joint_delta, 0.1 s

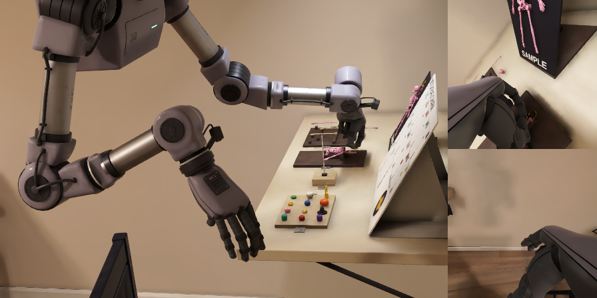R joints -20 10 136 0 -90 40, 326 -305 162, -8 23 -97, 84 -50 -19, 96, tips 15 -12 123, 26 105 124, 5 106 125, -16 106 122, -40 102 103. L joints 18 21 63 -7 -82 73, 457 522 32, -17 -18 -97, -14 -97 20, 0, tips 16 -38 108, 21 -52 110, 5 -44 65, -12 -42 57, -28 -40 52. Torso joints 690. Base. Camera 678 -1446 724, -28 91 -32, 96 26 -11

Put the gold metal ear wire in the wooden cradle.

Rt500500500i500500500r500500500 L502495492491505500500t501495497i500504498m500500500r500500500l500500500 B500500500
